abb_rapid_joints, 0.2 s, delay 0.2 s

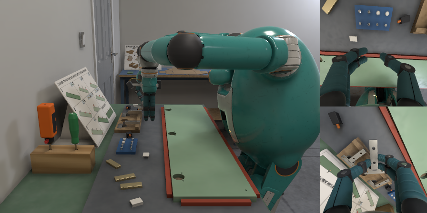R joints 86 69 -76 106 -89 80 88, 460 -242 120, 1 0 -100, -84 54 -1, 10, tips 0 -13 145, 12 15 146, -12 15 146. L joints 95 49 -77 106 -88 85 -13, 431 83 146, 0 0 -100, 0 -100 0, 28, tips 0 23 145, 12 -22 146, -12 -22 146. Torso joints 473. Base. Camera 413 1071 461, -2 -96 -27, -100 2 1
T_ROB_R: MoveAbsJ [86.1,69.3,-76.4,105.7,-88.5,80.4,88.1], vmax, fine, tool0;
T_ROB_R: g_MoveTo 10.2;
T_ROB_R: Set_thumb [0.0,-12.6,144.6];
T_ROB_R: Set_index [11.5,14.7,146.1];
T_ROB_R: Set_middle [-11.5,14.7,145.9];
T_ROB_L: MoveAbsJ [95.3,49.1,-76.6,106.0,-87.5,84.9,-13.1], vmax, fine, tool0;
T_ROB_L: g_MoveTo 27.8;
T_ROB_L: Set_thumb [0.0,23.0,145.5];
T_ROB_L: Set_index [11.5,-21.8,146.3];
T_ROB_L: Set_middle [-11.5,-22.0,146.1];
Set_torso [472.6];
Set_base [0.0,0.0,0.0];

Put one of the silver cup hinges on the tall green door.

T_ROB_R: MoveAbsJ [83.2,80.7,-76.7,117.1,-88.1,77.9,42.8], vmax, fine, tool0;
T_ROB_R: g_MoveTo 0.0;
T_ROB_R: Set_thumb [0.0,6.1,135.6];
T_ROB_R: Set_index [11.5,-0.8,140.2];
T_ROB_R: Set_middle [-11.5,-0.1,140.3];
T_ROB_L: MoveAbsJ [95.1,48.9,-76.7,105.8,-87.6,84.9,-13.2], vmax, fine, tool0;
T_ROB_L: g_MoveTo 28.5;
T_ROB_L: Set_thumb [0.0,23.2,145.9];
T_ROB_L: Set_index [11.5,-22.4,146.2];
T_ROB_L: Set_middle [-11.5,-22.4,146.1];
